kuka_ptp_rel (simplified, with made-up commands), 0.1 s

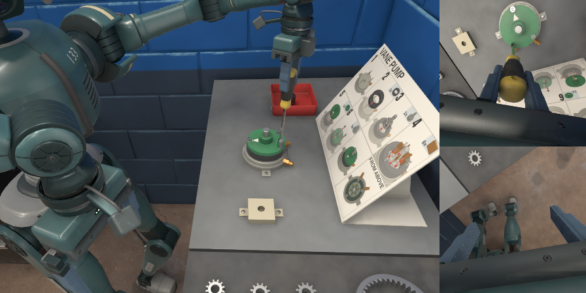R joints -28 138 38 121 -53 70 -128, 364 -210 245, 0 0 -100, 0 -100 0, 110. L joints 100 51 -83 82 99 -103 16, 511 304 256, -1 -9 -100, 28 95 -9, 32. Torso joints 427. Base. Camera 618 -360 636, -31 69 -66, 93 37 -6

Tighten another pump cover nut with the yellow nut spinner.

L: PTP_REL {A1 0.23, A2 -0.49, A3 -0.13, A4 1.71, A5 -1.47, A6 -0.35, A7 -5.19}
L: GRIP(0.0)
